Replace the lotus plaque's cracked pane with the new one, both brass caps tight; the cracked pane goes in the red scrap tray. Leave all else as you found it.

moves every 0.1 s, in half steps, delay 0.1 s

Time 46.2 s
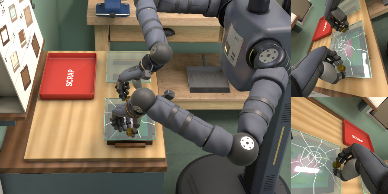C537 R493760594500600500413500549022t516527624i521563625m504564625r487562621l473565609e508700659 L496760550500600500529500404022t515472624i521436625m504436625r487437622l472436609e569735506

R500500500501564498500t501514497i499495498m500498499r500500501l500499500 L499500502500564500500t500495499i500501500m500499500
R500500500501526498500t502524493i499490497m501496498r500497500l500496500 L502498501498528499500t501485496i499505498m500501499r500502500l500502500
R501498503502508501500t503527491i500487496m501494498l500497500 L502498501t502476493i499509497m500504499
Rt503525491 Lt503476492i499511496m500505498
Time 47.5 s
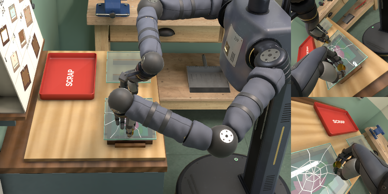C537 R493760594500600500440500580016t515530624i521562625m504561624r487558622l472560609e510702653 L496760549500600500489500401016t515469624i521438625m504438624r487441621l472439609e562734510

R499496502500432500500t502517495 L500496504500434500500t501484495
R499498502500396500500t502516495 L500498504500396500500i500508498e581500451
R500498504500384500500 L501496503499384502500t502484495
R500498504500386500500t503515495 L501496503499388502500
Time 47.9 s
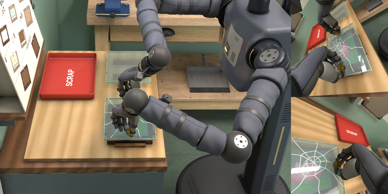C537 R493759594500600500404500529016t514531624i522562625m504561624r487558622l472560609e507697665 L496760550501600499549499413016t514469624i522438625m504438625r487441621l472439609e575734502

R498498504500390500500 L498496504502392501500
R499498502500394500500 L498496504502396501500e528502489
R501498503498394499500 L499496502502398501500
R501500503498394499500e501504588 L499498502500398500500
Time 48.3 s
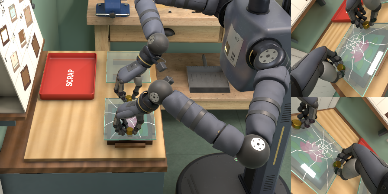C537 R493759594501600501411501455016t515532624i522563625m504561624r487558622l472560609e505697685 L496759550500600500596500471016t514469624i522438625m504437625r487441621l472439609e582734499

R501498503497400501500e505496570 L499498502500402500500
R499496502497410501500 L500498500500412500500
R499496502497420501500 L501500498498420499500
R499496502497428501500 L500500500499428497500
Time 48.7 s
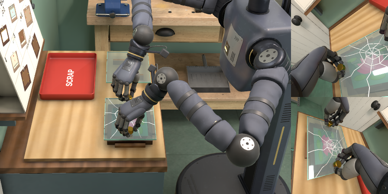C537 R493759594500600501457501410016t515532624i522563626m504562624r487558622l472560609e505697695 L496759550499600500594501535016t515468624i522437625m504437625r487441621l472439609e573737504

R499496502497450501500 L500500500499450497500t503485496
R500498500497474501500 L502500501499476497500
L503500499t503488497i499507498
R503498499500498500500t502513496i498488496m501496499 Lt502491497i499506498m500503499
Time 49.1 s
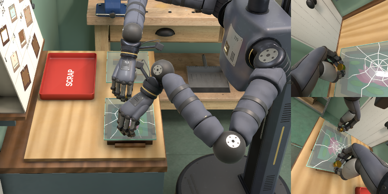C537 R493759594500600500480500402016t515532624i522563626m504562624r487558622l472560609e505701697 L495758550500600500583500556016t516468624i522437625m504437625r487441621l472439609e568738507

hold
hold
hold
hold
R500494500500506500500 L500494500500504500500
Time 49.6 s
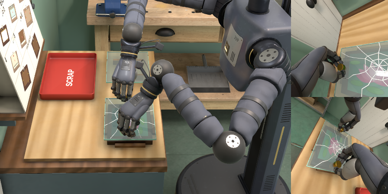C537 R493759594500600500480500402016t515532624i521563625m504562625r487558622l472560609e505700697 L496759550500600500583500556017t516469624i521437625m504438625r487441621l472439609e568738507

R496488500500512500500 L496490500500510500500
R478486500500520500500 L479486498500520500500
R456488498500528500500 L456488498500528500500
R430494496500532500500 L430492496500534500500
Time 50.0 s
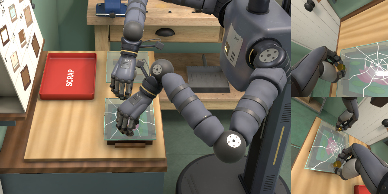C537 R490756594500600500469500405016t515532624i521563625m504561625r487558622l472560609e505698696 L493756550500600500588500547017t516469624i521437625m504438625r487441621l472439609e567737507

R411500495500534500500 L411498495499534502500
R402502495500534500500 L403502496499534502500t501489497i499508498
R403504496500534500500e497498462 L403504496500534500500t501487496i499509497
R411510498502534501500 L412510496502534501500t501486496m500504499
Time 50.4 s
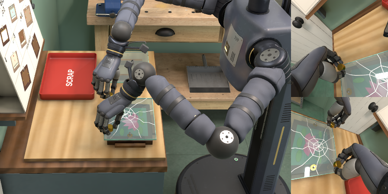C537 R471756593501600500447500415016t515532624i521563625m504561625r487558622l472560609e505698690 L474756549501600500597499523016t516469624i521437625m504438625r487441621l472439609e559735512

R425518498501532503500 L423520497501532503500i500510497
R447534498499528502500 L445536497499528502500i500509497
R467548499499524502500 L465546498499524502500m500504498
R482546500499518502500 L482548500499518502500
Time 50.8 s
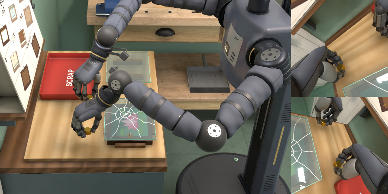C537 R457762592501600500429500429016t515532624i521563625m504561625r487558622l472560609e504701683 L460762548501600500600499501016t516468624i521437625m504438625r487441621l472439609e554736517

R492538498500510500500 L491538500501510503500
R498524499500506500500 L497526501t501489497i499508498m501503499
R500514500t501510497i500491497m500497498 L500514500500502500500t501493498i499505498m500502499
Rt500503499i500497499m500499499 L500504500500500500500t500498500i500502500m500501500
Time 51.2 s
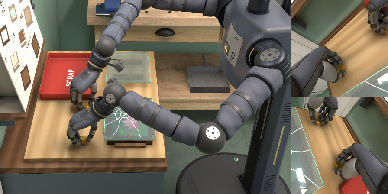C537 R455769592500600500424500435016t515532624i521563625m504561625r487558622l472560609e504704681 L458769548500600500600500495016t516469624i521437625m504438625r487441621l472439609e555739518

R500502500500498500500t500499500i500501500m500501500r500501500l500501500 Lt500501500i500499500m500499500r500499500l500499500
R500498500t500498500i499503500m500503501r500503500l500503500 Lt500502500i500498500m500498500r500497500l500497500
Rt500497500i499504500m500504501r500504500l500504500 L502500501t500502500i500497500m500496500r500496500l500496500
Rt500496500i500504500m500504500r500505500l500505500 Lt500504500i500496500m500496500r500495500l500495500
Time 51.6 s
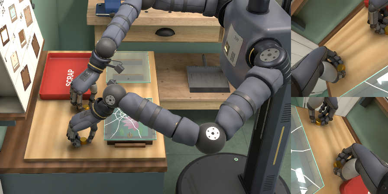C537 R455770592500600500425500434021t515529624i520566625m504563625r487559622l472562609e504704681 L458770548500600500600500495020t515471624i521435625m504436625r487439621l472437609e555739518

Rt500493500i500506500m500508500r500511500l500510500 Lt500507500i500493500m500493500r500489500l500489500
Ri501505500r500511500l500510500 Li500495500
Rl500508500
Lt500502500i500499500m500498501
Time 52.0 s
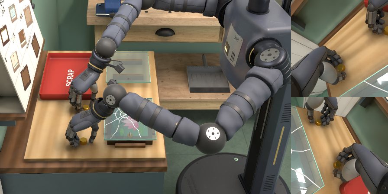C537 R455769592500600500425500434034t515522624i521572625m504571625r487571622l472572610e504704681 L458770548500600500600500495033t515477624i521429625m504429625r487428622l472427609e555739518

R500496500 L500494500
R500486500 L500484500
R500472500 L500470500
R502458501 L501458503
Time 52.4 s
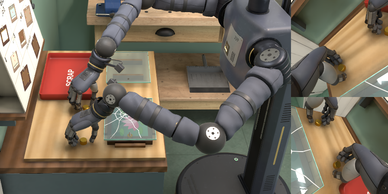C537 R455768592500600500425500434036t515522624i521572625m504572625r487573622l472575610e504703682 L458768548500600500600500495036t515479624i521428625m504428626r487427622l472426609e554738518

R502452501 L501452503
R500454500 L500456500e490474497
R499466502 L498468499
L501486498
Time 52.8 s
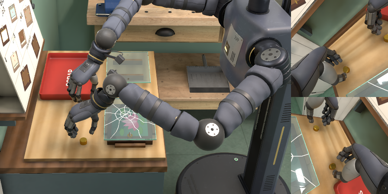C537 R455758592500600500425500434036t515522624i521572625m504572625r487573622l472575610e505699682 L458758548500600500600500495036t515479624i521428625m504428626r487427622l472426609e553733517

hold
L500500500
hold
Lt500501500i500498500m500501499
Lt500508502i499490502m501509495r500505498l501501500
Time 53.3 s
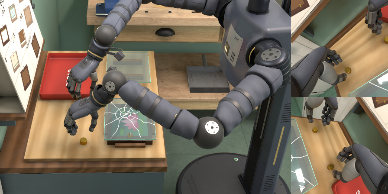C537 R455757592500600500425500434036t515522624i521572625m504572625r487573622l472575610e505698682 L458757548500600500600500495036t515479624i521428625m504428625r487427622l472426609e553733517

Lt500520502i497478502m501524477r501519487l503514496
Lt500528500i495472499m502525462r502530467l506529483
Lt500525497i495478496m503516462r502526453l506534461
Lm502506477r502511462l503520460
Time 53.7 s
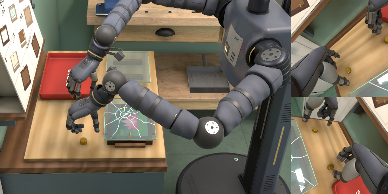C537 R455757592500600500425500434036t515522624i521572625m504572625r487573622l472575610e505699682 L458757548500600500600500495064t515506625i517399625m506455588r489458589l478456590e553733517

Lm500502489r501502479l500506471
Lm500501493l500499488
hold
Lm500500497r500500498l501500497
